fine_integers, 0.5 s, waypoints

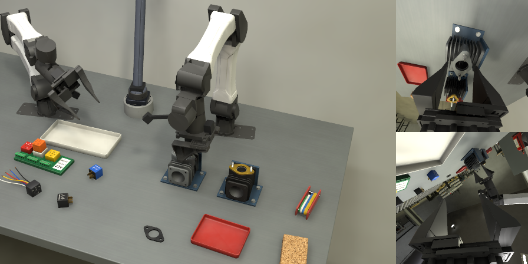R 196 -107 129, 53 80 -29, -69 60 41, 75. L 316 207 100, 3 11 -99, -98 20 0, 58. Camera 1453 393 1049, -79 -10 -61, -15 99 2
19622,-10665,12878,-5324,19064,9618,7500,31567,20696,9969,-19286,23670,1014,5776

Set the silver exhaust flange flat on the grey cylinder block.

19620,-10660,12869,-5328,19066,9620,7500,30328,21023,15085,-19006,23341,8,7472
